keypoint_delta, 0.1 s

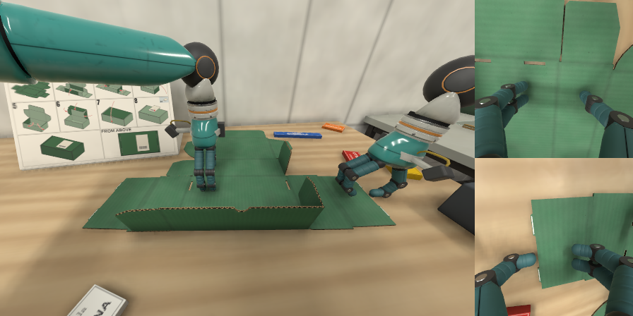R 275 262 257, -24 97 0, -97 -24 -2, 48, tips 0 -33 130, 12 32 131, -12 32 130. L -69 251 320, 0 100 -1, -1 1 100, 80, tips 0 49 145, 12 -48 147, -12 -48 147. Base. Head 0 33. Camera 270, 0 54 84, 100 0 0

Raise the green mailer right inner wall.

R494501501500500500500500500t500500499i500500501m500500501 L498519496500499488500500517t500497501i500506501m500501501
